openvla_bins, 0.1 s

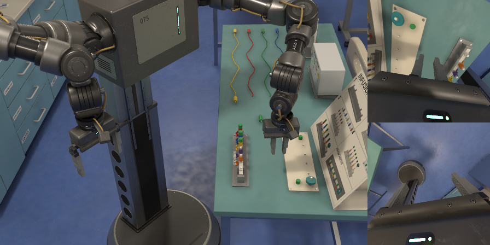R -222 98 1188, 6 79 62, -70 47 -53, 110. L 320 92 1514, 5 78 62, -100 5 2, 26. Camera 1138, -6 -79 -62

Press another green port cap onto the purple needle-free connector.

128 128 128 128 128 128 255 138 136 123 127 106 111 59
